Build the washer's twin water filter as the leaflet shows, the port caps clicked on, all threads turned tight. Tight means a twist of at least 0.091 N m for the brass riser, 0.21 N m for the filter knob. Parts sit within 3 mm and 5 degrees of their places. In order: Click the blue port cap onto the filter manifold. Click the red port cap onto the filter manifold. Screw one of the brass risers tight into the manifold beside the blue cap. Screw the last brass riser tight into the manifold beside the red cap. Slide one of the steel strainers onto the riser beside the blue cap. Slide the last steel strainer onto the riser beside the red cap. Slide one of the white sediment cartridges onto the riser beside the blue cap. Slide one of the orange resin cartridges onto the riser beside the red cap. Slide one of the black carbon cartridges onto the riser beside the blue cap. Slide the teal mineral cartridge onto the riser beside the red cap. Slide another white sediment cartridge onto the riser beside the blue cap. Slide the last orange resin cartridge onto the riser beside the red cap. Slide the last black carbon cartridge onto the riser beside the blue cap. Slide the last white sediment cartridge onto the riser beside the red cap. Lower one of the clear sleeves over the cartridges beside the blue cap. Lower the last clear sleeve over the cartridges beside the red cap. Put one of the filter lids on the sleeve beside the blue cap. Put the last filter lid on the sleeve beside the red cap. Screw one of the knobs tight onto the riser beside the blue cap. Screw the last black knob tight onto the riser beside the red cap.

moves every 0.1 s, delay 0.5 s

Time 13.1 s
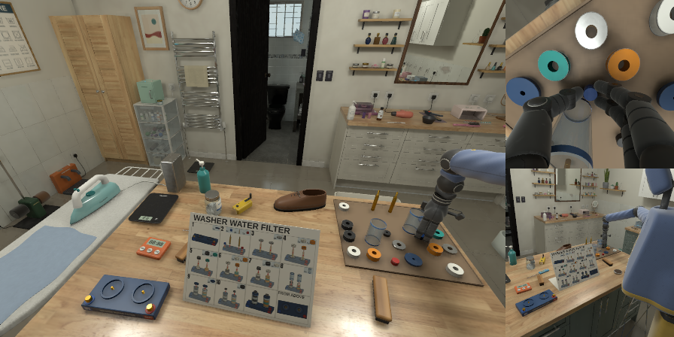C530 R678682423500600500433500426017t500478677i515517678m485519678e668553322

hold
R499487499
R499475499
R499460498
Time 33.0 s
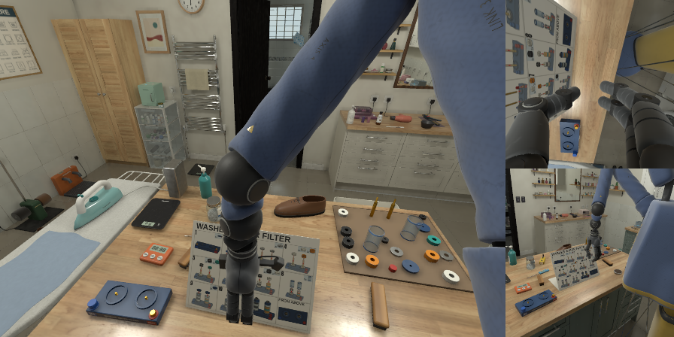C530 R494634325500600500491500400032t500472677i515527678m485526678e555461349

R520490510499500499500e529494495
R530487514498501499500e558505505
R537485516498501499500e573511506
R539483516e575513502
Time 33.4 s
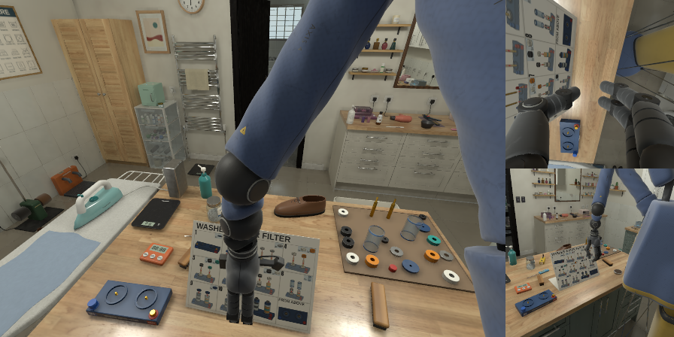C530 R494634325500600500490500400032t500472677i515527678m485526678e546452340

R537482515499500498500e574515496
R535481514500501499500e573517491
R535483515502501500500e574521489
R537486517503501500500e572526488
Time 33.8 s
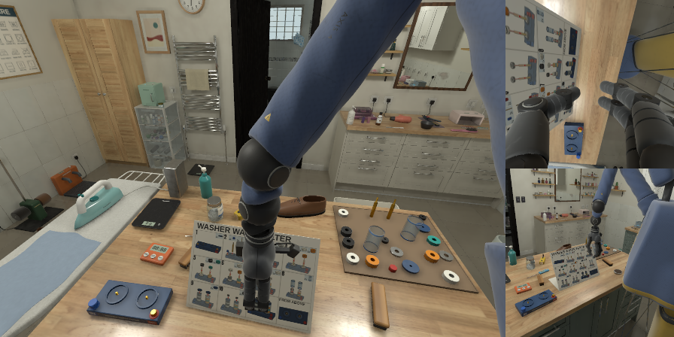C530 R507629332501600498490498401032t500472677i515527678m485526678e568452340

R537490516503501500500e568530486
R539492516502501499500e564533485
R541495517e561538485
R542498519e559543485
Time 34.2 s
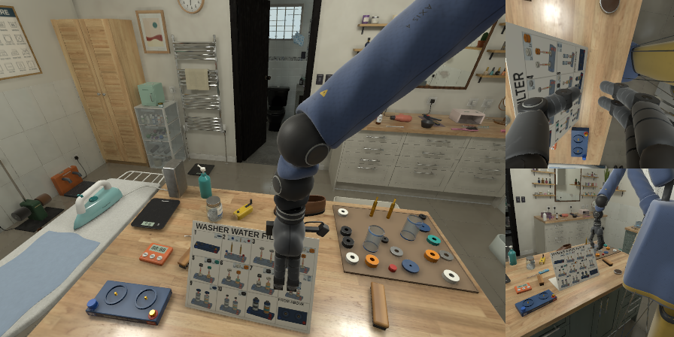C530 R523622339500600498489498401032t500472677i515527678m485526678e601460336

R544502520501501498500e556547484
R545505520501502498500e552550483
R547509520e548552481
R550513522e546555480
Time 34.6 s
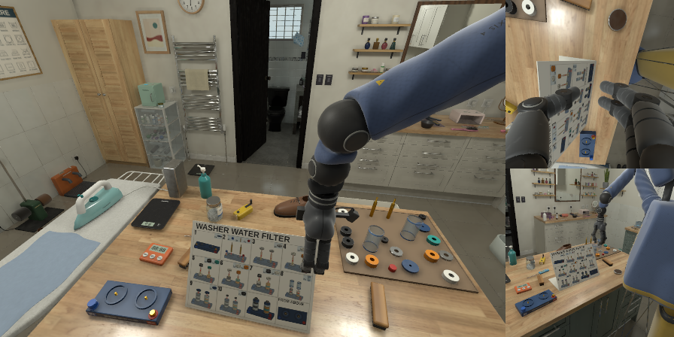C530 R540618347499600499488499401032t500472677i515527678m485526678e631474329

R553518523501501498500e542557478
R554522524501502498500e537556478
R554525524501502498500e531553478
R554527524e525548478
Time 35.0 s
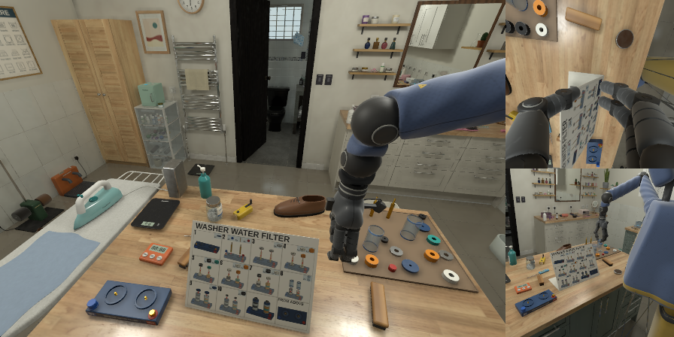C530 R560621356499600500486499401032t500472677i515527678m485526678e654496321

R553529523501501498500e520543480
R553529523501502498500e517538482
R552530524e513533484
R551533522501501498500e509527487
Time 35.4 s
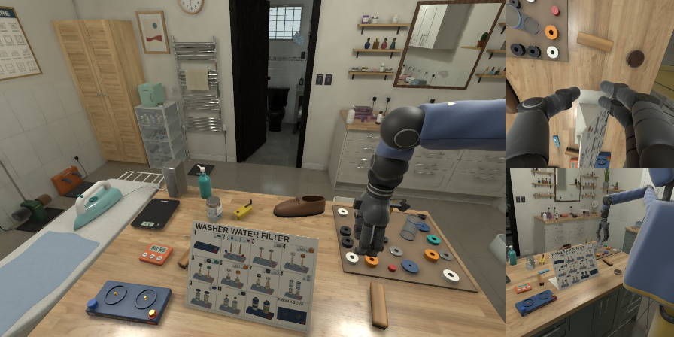C530 R583631368498600499484499401032t500472677i515527678m485526678e671521311

R549535522
R546537521502501499500
R542542519
R535547515501501498500
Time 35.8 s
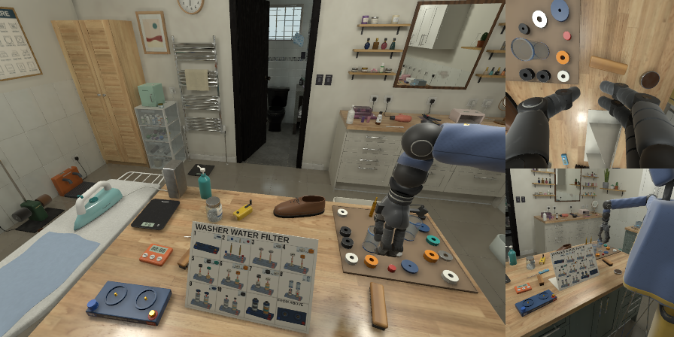C530 R606645378499600499483499402032t500472677i515527678m485526678e678537303

R526546512501501498500
R514538507
R506526503
R501512500
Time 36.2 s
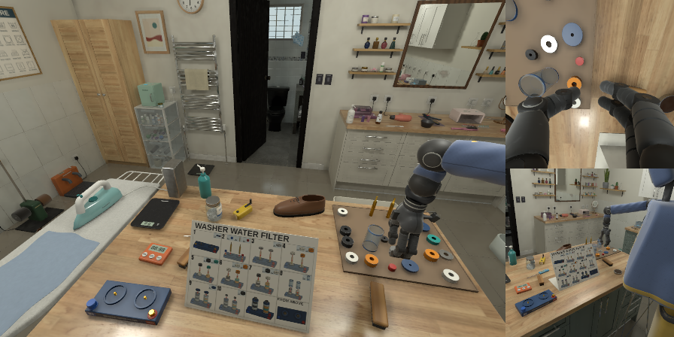C530 R626662388498600499482498402032t500472677i515527678m485526678e680544301

R500502499
Re501505499
hold
hold
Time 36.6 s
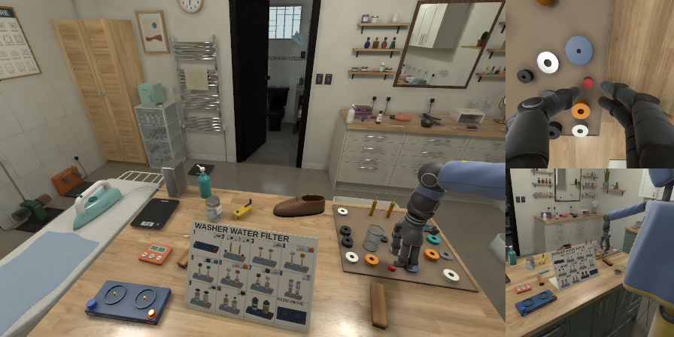C530 R633680391500600498481498402032t500472677i515527678m485526678e677545306

hold
hold
hold
hold
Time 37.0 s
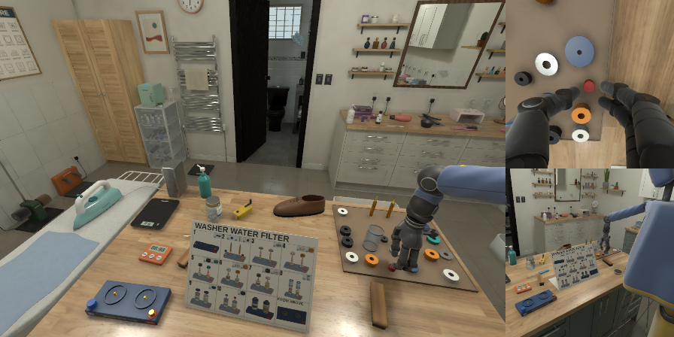C530 R634681391500600499481499402032t500472677i515527678m485526678e678546305

R499498499
hold
R499497499
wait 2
R499506500e500511501
R499513501e498514504
R499517500e498511507
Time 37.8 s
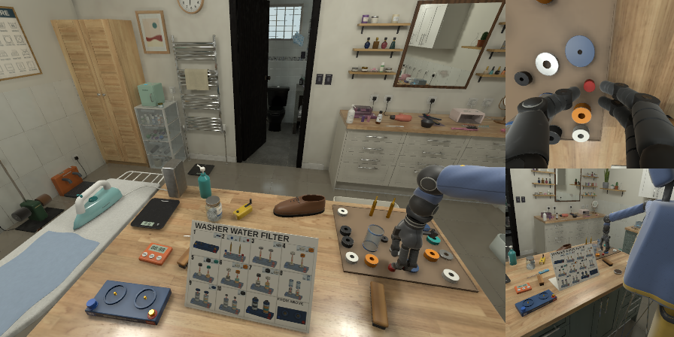C530 R634681391500600500481500402032t500472677i515527678m485526678e678546305

R498516501501500500500e497507507
R498520498e497509507
R500514497e498509504
R500502500e499503502
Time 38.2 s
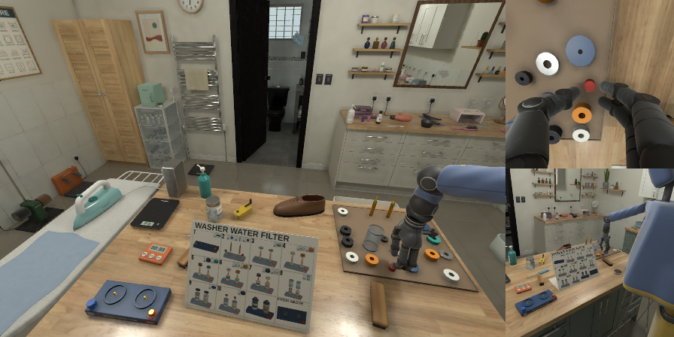C530 R634681392500600499481500402032t500472677i515527678m485526678e678546306

hold
R499499498
Rt500505500i500496500m500495500
hold
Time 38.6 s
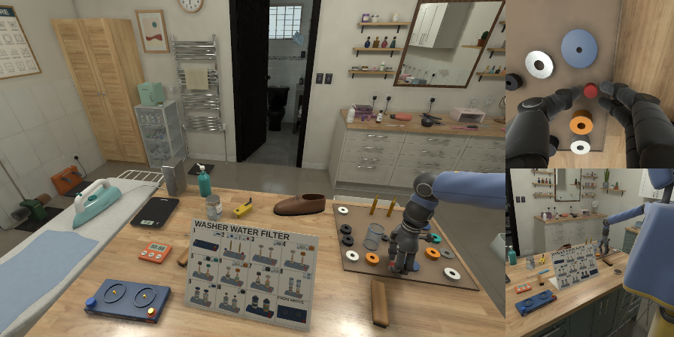C530 R633688392500600500481500402032t500472677i515527678m485526678e677549307

Rt500505500i500496500m500495500
Rt500505500i500496500m500495500
R499498499t500505500i500496500m500495500
Rt500505500i500496500m500495500
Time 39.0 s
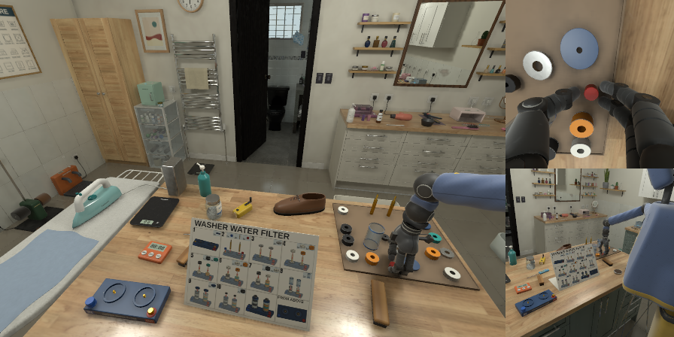C530 R633688392500600500481500402032t500472677i515527678m485526678e677550307

Rt500499500i500496500m500499500
Rt500503499i500499500m500497499
Rt500508497i500496499m500494498
Rt500512496i500494498m500492497
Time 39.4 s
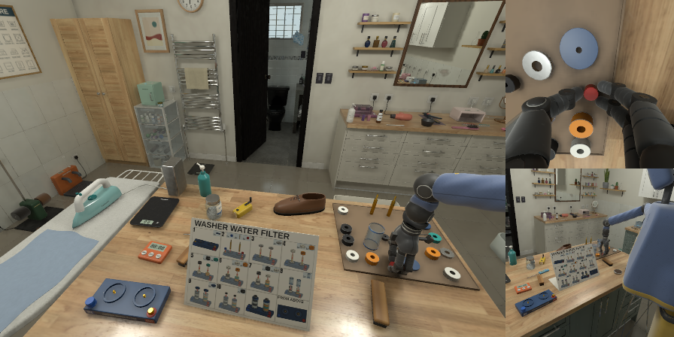C530 R633688392500600500481500402020t500479677i515522678m485520678e677550307

Rt500509497i500495498
Ri500494498
Rt500508497
hold
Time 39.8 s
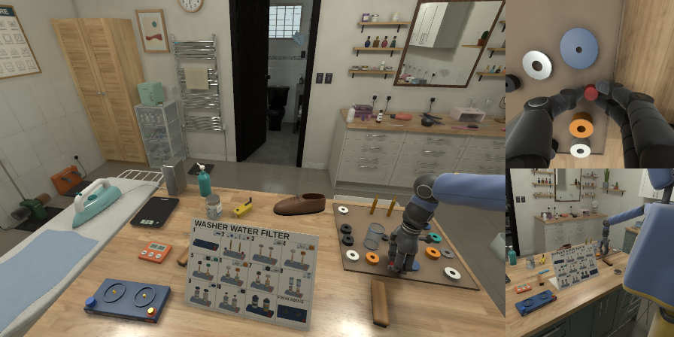C530 R633688392500600500481500402017t500479677i515520678m485519679e677550307

hold
R498488499
R496476498e504505493
R488464496e505505491
R478455493t500509496i500493497m500491497e503499495
R467450493t500511496i500492497
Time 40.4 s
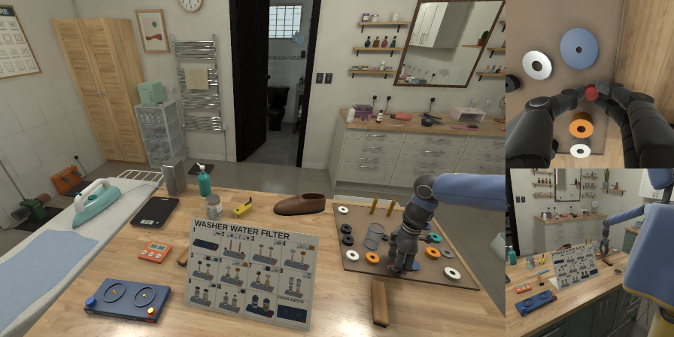C530 R633688392500600500481500402015t500481677i515519678m485518678e677550307

R459451491499501500500t500512496i500491497m500490497
R454452491i500492497
R452454490m500489496
R451454490e489482519
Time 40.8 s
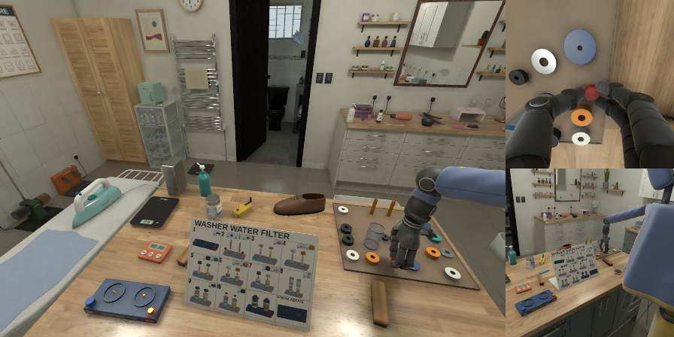C530 R628674391500600501481501402015t500481676i515519678m485518678e679551303

R453455489499501500500e488479520
R456456490e487475519
R461463491e487472518
R462465491e486471517
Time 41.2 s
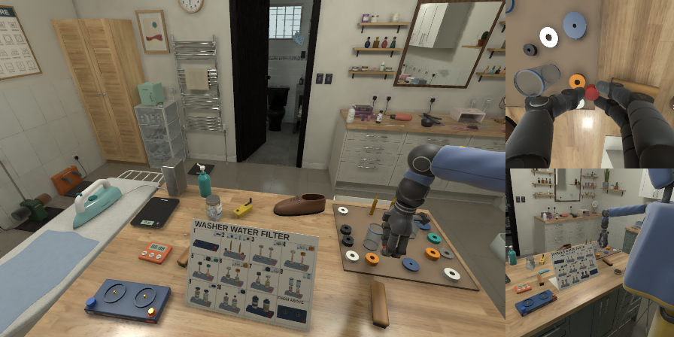C530 R610654387500600501480501402014t500481677i515519678m485518678e677547306

R455462491e482467520
R449462489499501501500e478468523
R445462488e474467526
R442467487e470465527
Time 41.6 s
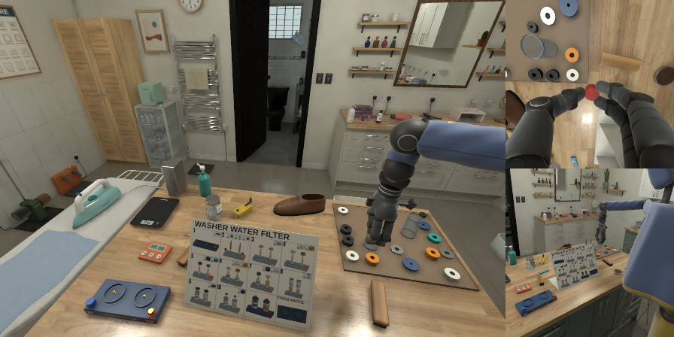C530 R594638384500600501479501402014t500481677i515519678m485518678e672536314

R442474487499501500500e466466527
R441478487e464469527
R439482487e461473529
R436486486e458477530
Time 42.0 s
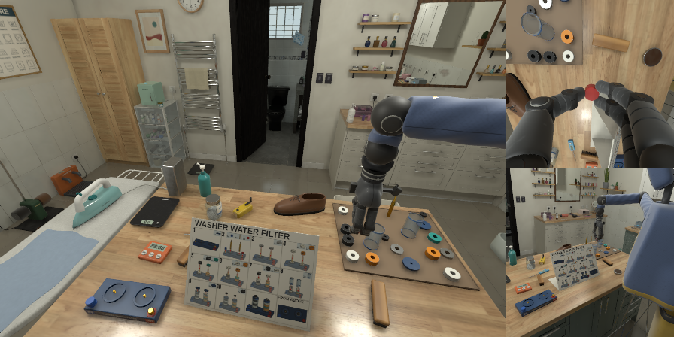C530 R571621379500600501478501403014t500481677i515519678m485518678e662521325

R434492486e454481531
R434497486499501501500e451484531
R434502485e449488531
R435506485e447493531
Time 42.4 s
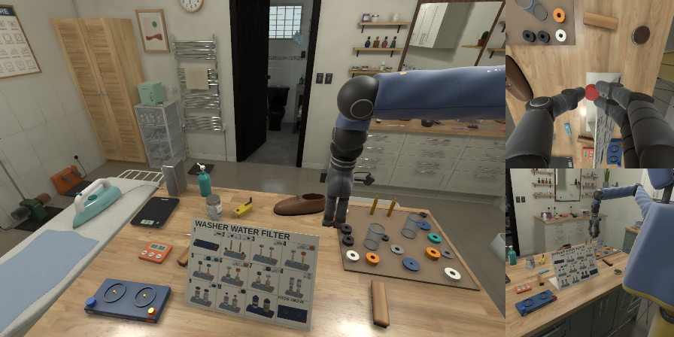C530 R550612374501600501477501403014t500481677i515519678m485518678e644505338

R436510486500501501500e445498529
R435513486e443502528
R437516486e442506526
R437519486500501502500e441509524
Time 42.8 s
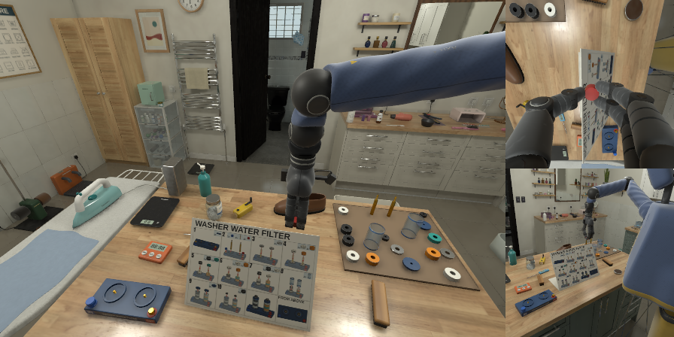C530 R522610369501600500476501403014t500481677i515519678m485518678e620496352

R438522487e441512522
R439523486e439515520
R439524486e439519517
R440526486500501501500e440522513
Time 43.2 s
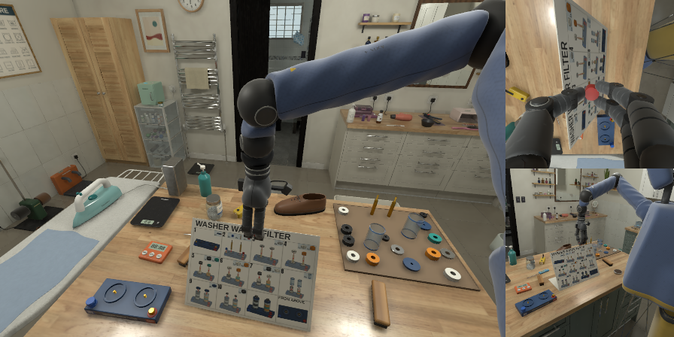C530 R492616362501600500475501403014t500481677i515519678m485518678e592494364

R442529487e440524510
R443531488e442526508
R444534488e443529506
R447538488e445532504
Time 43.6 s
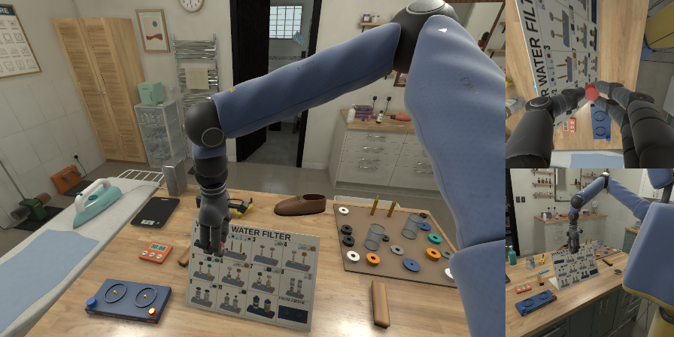C530 R469625357501600500474500403014t500481677i515519678m485518678e563500372

R451542489501501501500e449535502
R456546490e453538500
R464551492e461541500
R474550494e472544501
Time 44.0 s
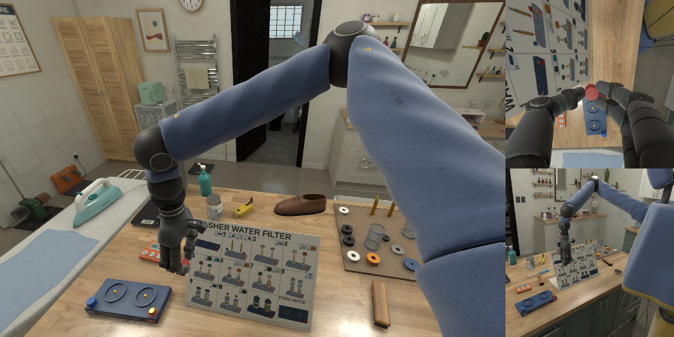C530 R444638352501600500473500404014t500481677i515519678m485518678e536509375

R485542497e487543504
R493530498e495532504
R498515498e499516502
R499505498e501506501
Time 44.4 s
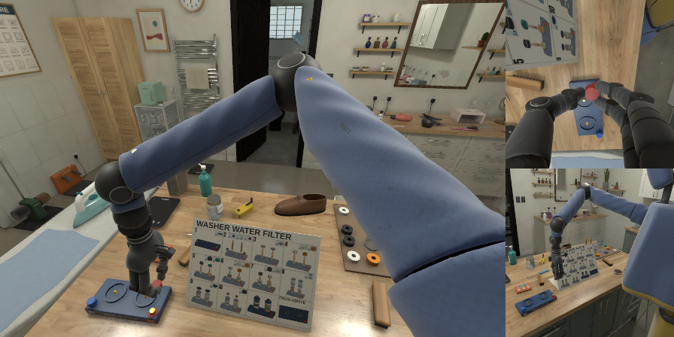C530 R425657348501600500472500404014t500481677i515519678m485518678e514525374

Rt500508497i500495498m500492497e502503501
hold
R499500499500501500500
hold
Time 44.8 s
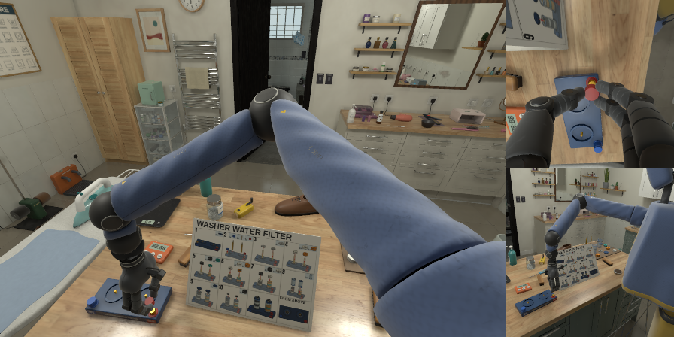C530 R419674346501600500472500404014t500481677i515519678m485518678e509538375

hold
hold
hold
R500499499
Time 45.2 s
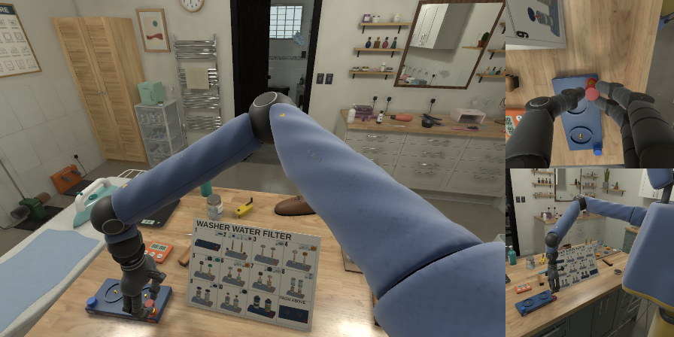C530 R419674347500600500472500404015t500481677i515519678m485518678e510538375

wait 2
R499501499
R499507498t500513495i500490497m500488496
R500512498t500520491i500485495m500483494
R500513498i500485494m500483493
R500512498t500521490m500483493
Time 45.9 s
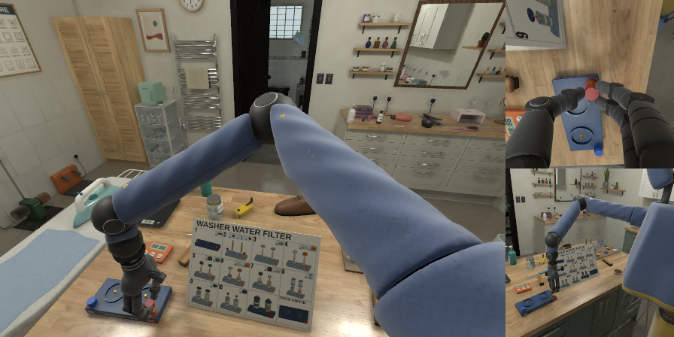C530 R419674347500600500472500404015t500481677i515519678m485518678e510538375

R499510498t500520491
R499509499t500515494i500489496m500487495
Rt500505499i500496499m500495499
R499499499t500499500i500501500m500501500
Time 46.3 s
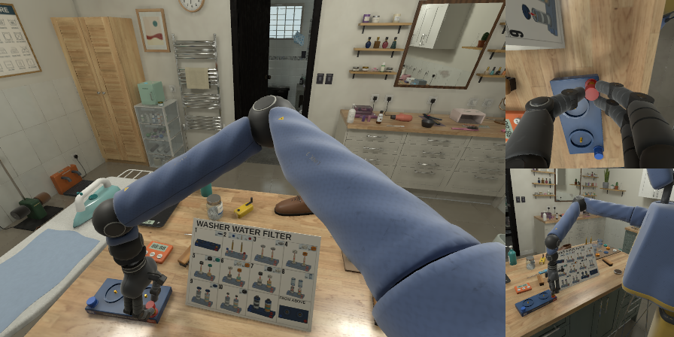C530 R419678347500600500471500404014t500482676i515518677m485518678e509542375

R499496498t500498500i500502500m500502500
R500493498t500504499i500498500m500496499
R500494499t500513495i500491497m500489496
Rt500520492i500485495m500483494
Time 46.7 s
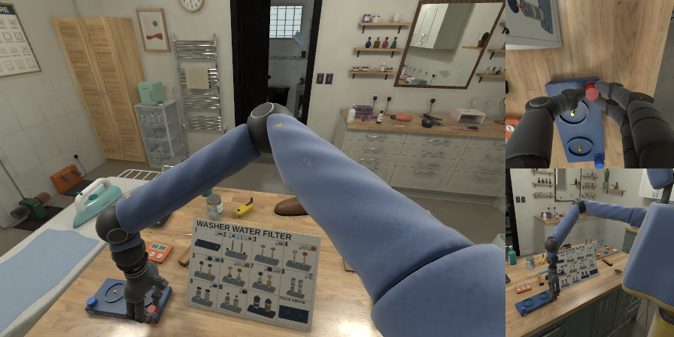C530 R419683346500600500472500404014t500482676i515518677m485518678e509544375

Rt500521491i500484494m500482493
Ri500484494
hold
hold
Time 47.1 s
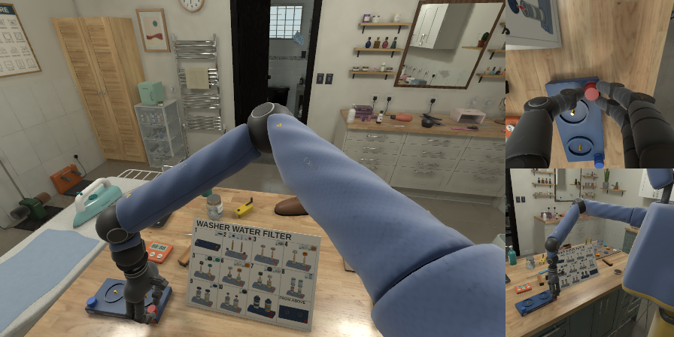C530 R419681346500600500472500404016t500481677i515520678m485519678e509543375

R499504498
R499510498
R499512499
R500511499t500521490i500484494m500482493
R500511498t500524489i500482493m500480492
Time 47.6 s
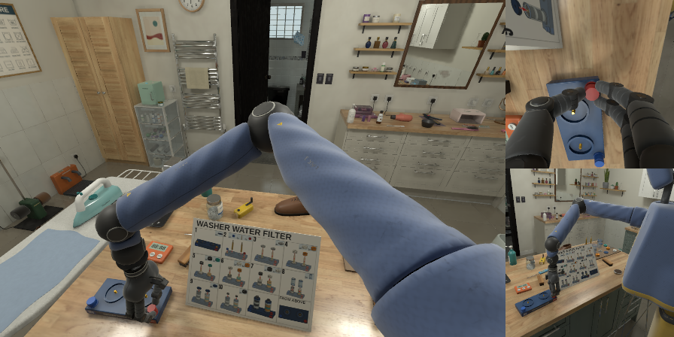C530 R419681346500600500472500404013t500482676i515519678m485518678e509543375

R500509499t500527486i500480492m500479491
R500504499t500529486i500480492m500478491
R500498499
R500494498t500528486
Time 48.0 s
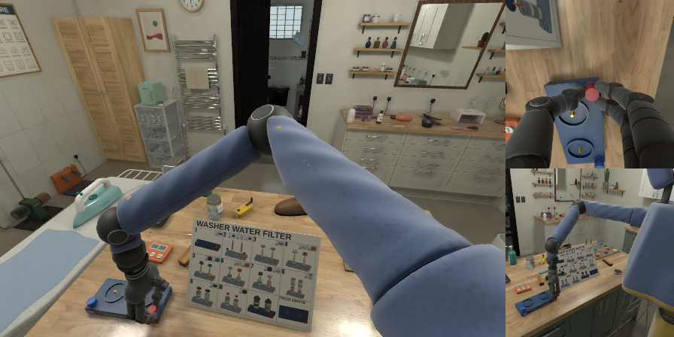C530 R419684347500600500472500404013t500482676i515518677m485517678e508546375

R500490498
R500490498
hold
hold
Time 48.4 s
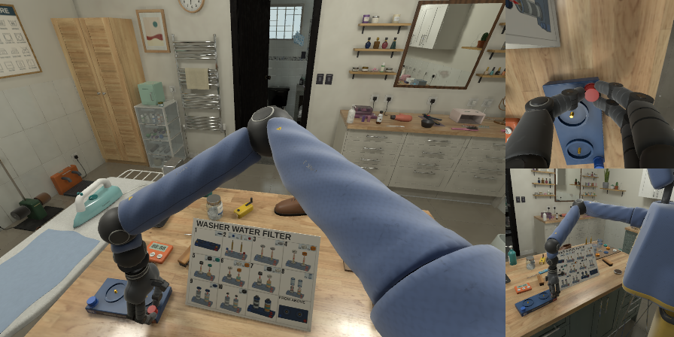C530 R419684347500600500472500404012t500482676i515518677m485517677e509546376

hold
Rt500521490i500484494m500482493
R501494499t500507497i500494498m500494498
Rt500499500i500501500m500501500
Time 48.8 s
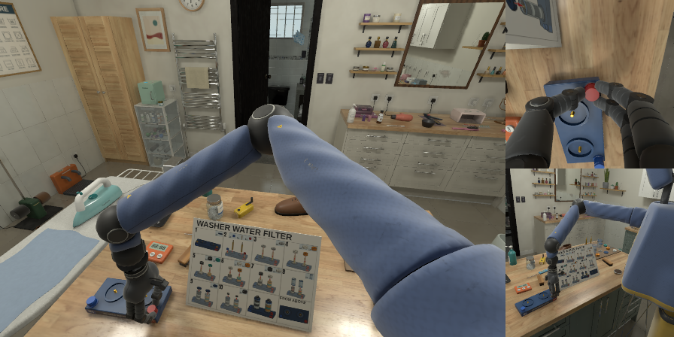C531 R419682346500600500471500404012t500482676i515518677m485517678e509545375

R500495498t500498500i500502500m500502500
R500500499
R500508499
R499507499i500499500
hold
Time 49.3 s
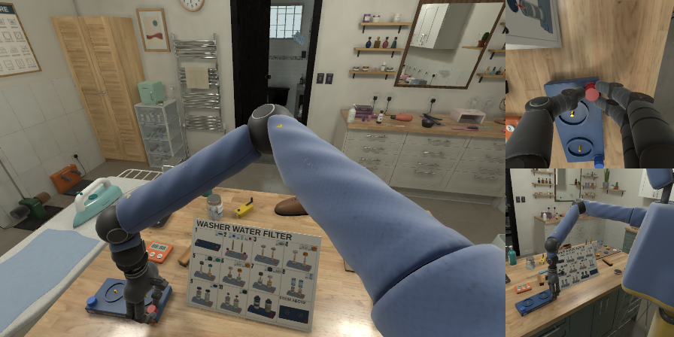C530 R419682346500600500472500404016t500481676i515519678m485519678e509545375

Rm500499499
Rm500498499
Rt500503499m500497499
R499497499
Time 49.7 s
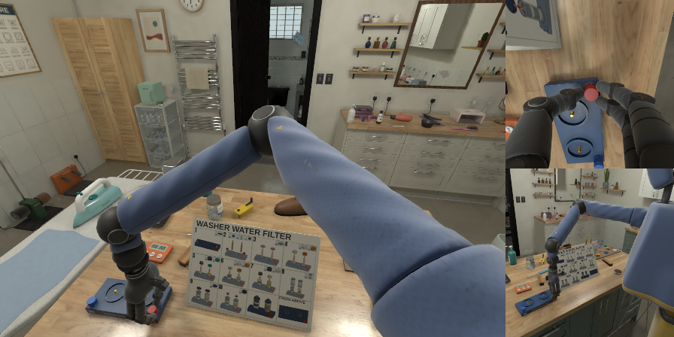C530 R419684346500600500472500404019t500479676i515520678m485521678e509546375

R499494499m500498500
R500493499
R500494499i500498499
hold
Rm500498499
Rm500498499
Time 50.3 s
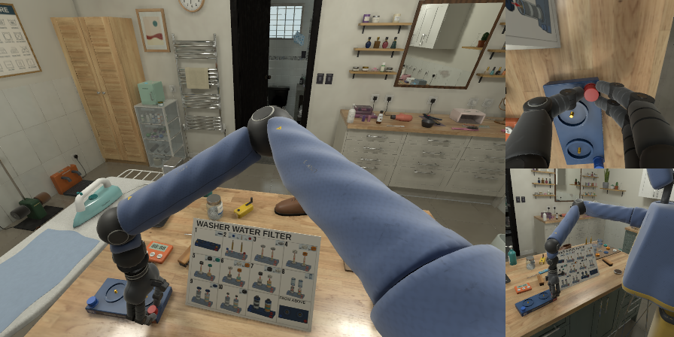C530 R419683346500600500472500404018t500479676i515520678m485519678e509545375

hold
hold
Rt500501500i500499500m500499500
R499498499t500499500i500500501m500500501
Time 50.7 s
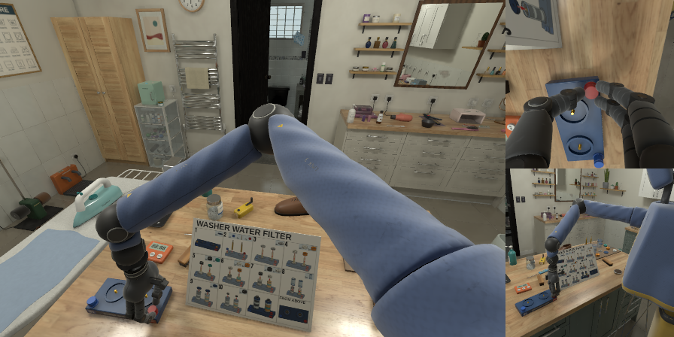C530 R419681346500600500472500404016t500480676i515519677m485519678e509545375

Rt500498500i500502500m500502500
Rt500497500i500503500m500503500
Rt500496500i500504499m500504499
Ri500503500
R500497498t500499501i500501501m500499500
R500487498t500503500i500498500m500497500
R501474499t500502500i500498500m500498500
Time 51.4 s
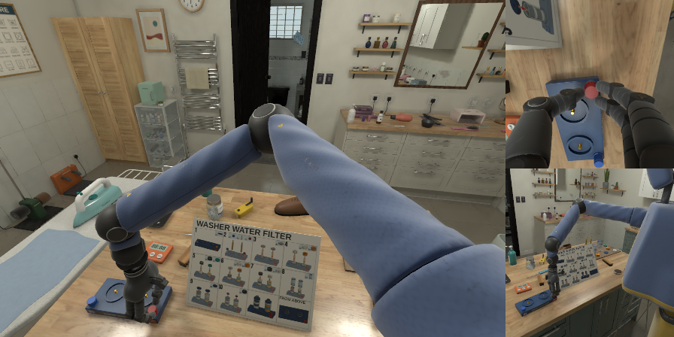C530 R419681346500600500472500404019t500479676i515521678m485521678e509545375

R504458502500499500500t500502500e512471501
R509446504500498500500t500502500i500498500m500499500e518461500
R517441508500496500500t500501500i500499500e527458500
R523441511500494499500t500499500e534459500
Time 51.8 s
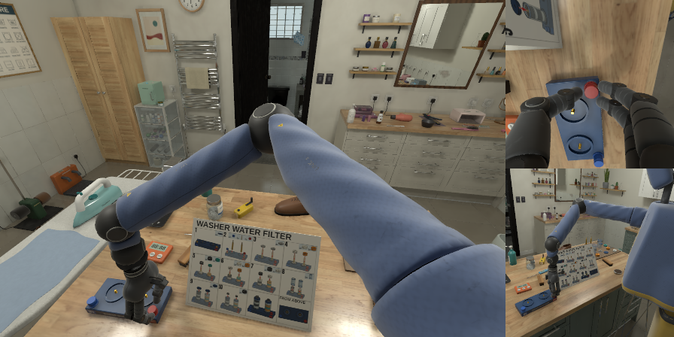C530 R419679346500600500472500404023t500477677i515523678m485522678e510543375

R530442515499494499500e540460500
R534446518499494499500e545462499
R538449520500493499500e548465497
R541453521500493499500e551469495
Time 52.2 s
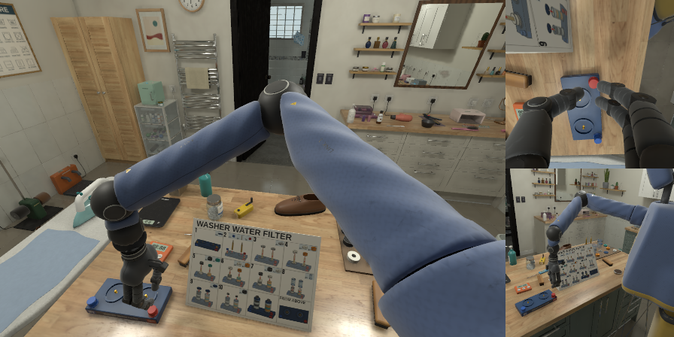C530 R424657349499600501475501403019t500479676i515521678m485520678e518527376

R544456523500493499500e553472493
R547461524500492499500e555476492
R551468526499492499500e556481491
R553475527499493499500e556487490
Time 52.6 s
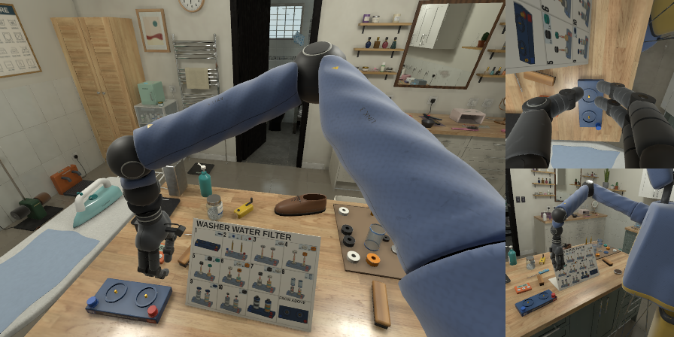C530 R438634357499600501485501401020t500478676i515521678m485520678e538510375

R555482529500493499500e556493489
R557487530500492499500e555497488
R557492530500492499500e553500487
R558495530501492499500e551503487
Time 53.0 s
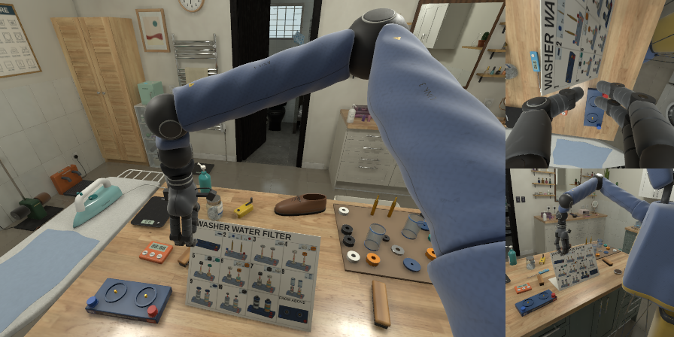C530 R459618368499600500496500400020t500478676i515521678m485520678e563498372

R558499529501492499500e548506487
R557502529501492499500e545507486
R557505529501492499500e542510486
R557506529501492499500e540511486
